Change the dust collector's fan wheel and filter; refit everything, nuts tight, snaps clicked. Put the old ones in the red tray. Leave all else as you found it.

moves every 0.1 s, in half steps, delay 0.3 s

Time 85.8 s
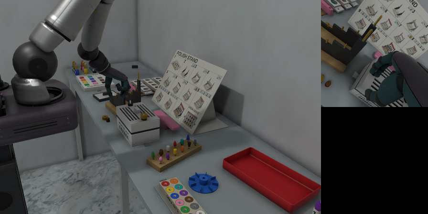C523 R457607534500600500586500551034t515522624i524571625m507571625r490540566l479539559e465484476

R544490449500550500500
R544492449500550500500
R542494449500550500500
R542494449500550500500
R542492451500550500500
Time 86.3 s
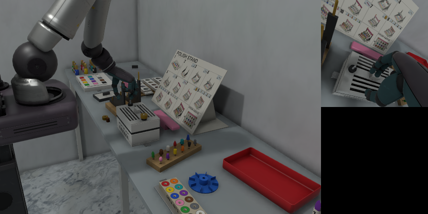C523 R466605525500600500598500518034t515522624i524571625m507571625r490540566l479539559e463481472

R544492451500550500500
R544492449498550500500
R544492449498550500500e510502481
R544494449500550500500e512504480
R542502451500550500500
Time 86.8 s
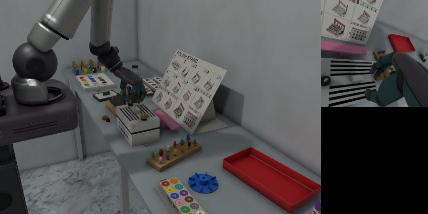C523 R475604515500600500598500483034t515522624i524571625m507571625r490540566l479539559e462480469

R540514453500548500500
R529536465500534500500
R516556479500520500500
R506560489
R499550496
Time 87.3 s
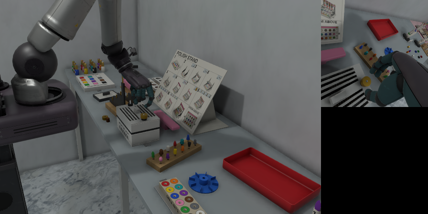C523 R484604505500600500587500450034t515522624i524571625m507571625r490540566l479539559e465481465

R498530498
R498514498500500498500
hold
hold
hold
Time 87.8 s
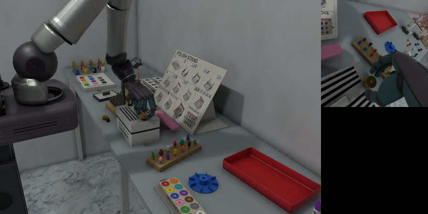C523 R485614504500600500583500445034t515522624i524571625m507571625r490540566l479539559e472488470

Rt500505500i500495500m500495500
hold
Ri500495500m500495500
Rt500504500i500495500m500495500
Rt500504500i500495500m500495500
Rt500499500i500495500m500495500
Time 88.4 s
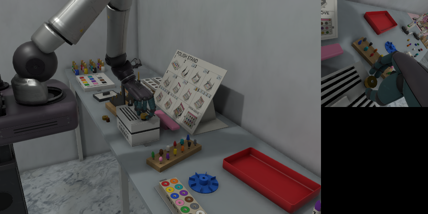C523 R485614504500600500584500445028t515525624i524568625m507568625r490540566l479539559e472489471

Rt500504499i500498499m500498499
Rt501514496i499495498m499494497r500500498l500500498
Rt502523493i498491497m499491496r500500497l501500497
Rt503525492i498489497m499489495
Rm500488495r500500497l501501497
Rt502523492i498488496r500500497
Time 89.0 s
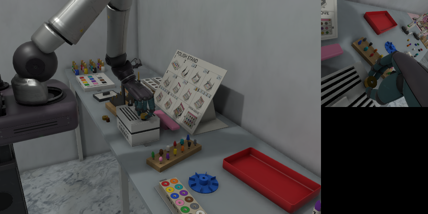C523 R486614504500600500584500445021t515527624i524563625m507563625r490540566l479539559e472489471

Rl500500498
Ri498489496m499488495r500500497l500500498
hold
Rr500500497l500501498
hold
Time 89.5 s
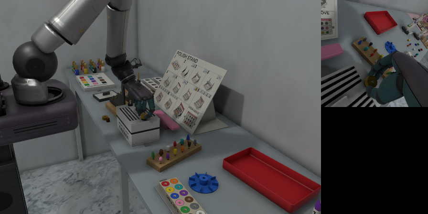C523 R485614504500600500584500445019t515529624i524562625m507563625r491540560l479540554e472489471

R500498498500476500500t503530488i498485495m499485493r499501498l500501498
R500498498500434500500t503532487i498485494m499484493
R500498498500394500500l500501499e485472452
R500498498500372500500r500501499
R498498498500362500500
R498498498500360500500e496482395
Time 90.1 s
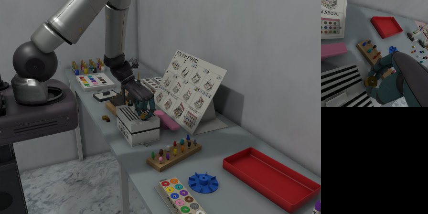C523 R486614504500600500592500462018t515529624i524561625m506563625r490541557l478541551e472488470

R498498498500358500500t504533486i497487495r500502499
R496498497500358500500
R496498497502358498500
R496500497502358498500
R499500496502360498500
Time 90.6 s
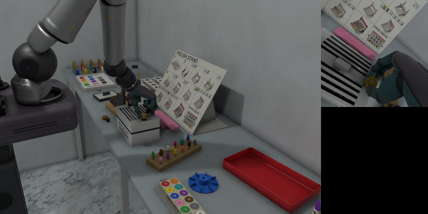C523 R486614504499600500585501553018t515529624i524561625m506562625r490542556l478542551e470483453

R499498494500360498500e543608351
R501498494500360498500
R501498496500360500500
R501498496500360500500
R499500496500360502500t501532487i498485495
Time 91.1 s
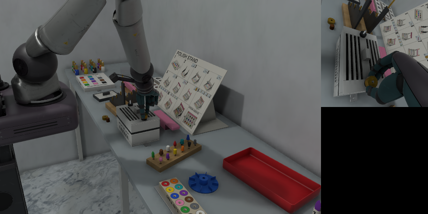C523 R485614504500600499501501600018t515529624i523562625m506563625r490543556l478542551e475494422

R498500498500360502500
R498498498500360502500
R498498498498360502500
R498500498498360500500
R498500498498360500500t500516495i498492497m500491496
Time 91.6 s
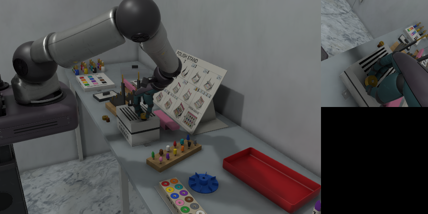C523 R486614504501600501417500556018t516530624i524563625m506563625r490543556l478542551e487516417

R498498498498360500500t501500500i500501500m500499500
R498498498498382500500t501498500i500503500m500502500
R498498498498424500500t501496500i501504500m500504500
Rt500495500i500506500m500506500r500499502l500499501
Rt499496500i500504500r500497503l500499503
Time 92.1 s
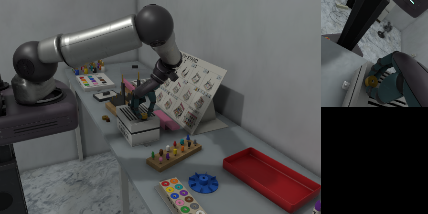C523 R486614504500600501407501462021t515528624i524564625m506564626r490543556l478542551e496522438

Rt499498500m500502500r500499505l500499503
R498500500t499500500r500499503l501499506
Rr500501505
Rr500499505l501499504
R498500500r500499505l500499502
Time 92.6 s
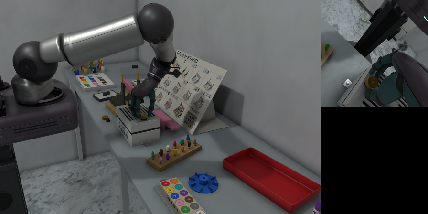C523 R486614503500600500419500442031t515524624i524569625m506570626r490541560l478540554e496522445

R496500499
Rl500500501
hold
hold
hold
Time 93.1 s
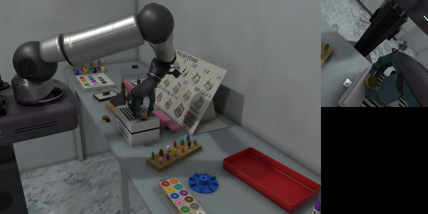C523 R485614504500600500419500442031t515524624i524569625m506570626r490540566l478539559e496522446

R498500500500546500500
R498500500500592500500e495502432
R500498498500632500500
R501498496502644500500
R500498498502648500500
R498498498502650500500
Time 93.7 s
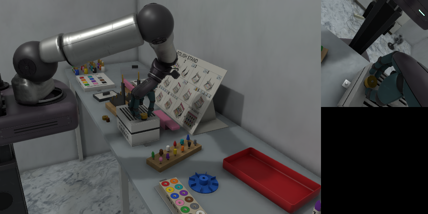C523 R485615504500600500409500458031t515524624i524569625m506570626r490540566l479539560e496522442

R498498500502650500500
R498496500502650500500
R498498500502650500500
R498498500502650500500
R498500500502648500500
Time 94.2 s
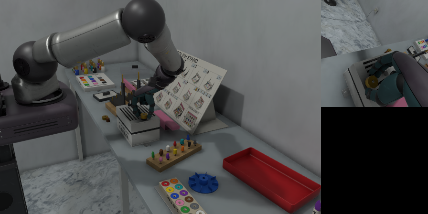C523 R485615504501600499417501556030t515524624i524569625m506570626r490540566l479539560e489516420

R498498500502648500500
R498498500502648498500
R500496498500648498500e452404674
R503496496499646496500
R503496493499642496500e464458668
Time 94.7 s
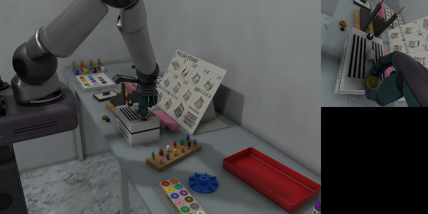C523 R485615504499600499506501600030t515524624i524569625m506570626r490540566l479539560e476496421

R502498492497638495500e471480651
R500498492496636497500e479498628
R499498494496638499500e489510612
R497498495498642500500
R494500497498646500500
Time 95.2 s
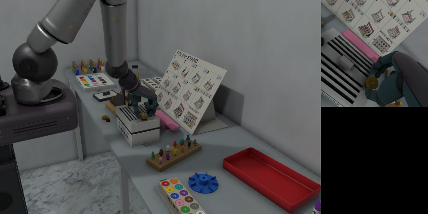C523 R486614505499600502588500548031t515524624i524569625m506570626r490540566l479539560e469482454

R490500498498646502500
R492500500500648502500t501502500
R492500500500648502500
R494500501500648502500
R496500501500648502500
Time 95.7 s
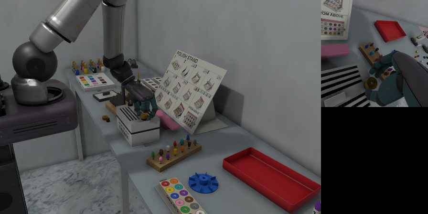C523 R486614504501600501588499453031t514523624i524569625m506570626r490540566l479539560e469486472

R496500499500648502500
R498500500502648502500t500501500m501498500
R498500500502648502500t500505500i500496500m501494500e547538456
R500500500502648500500e560546420
R500500500502620502500t500505500i500496500m500494500e557546413
